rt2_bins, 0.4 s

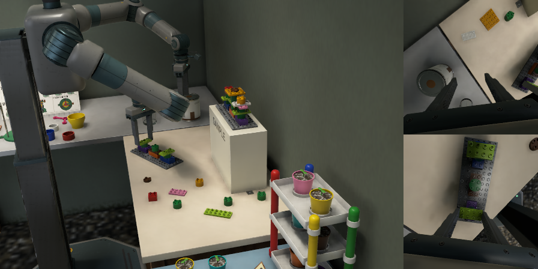R 343 74 58, 0 0 -100, -89 -46 0, 63. L 579 249 177, 0 0 -100, -48 -88 0, 80. Base. Camera 109 -1808 911, 24 88 -41, 96 -28 -5

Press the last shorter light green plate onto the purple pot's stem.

0 128 128 129 128 128 128 96 128 128 128 128 128 128 96 128 128 128
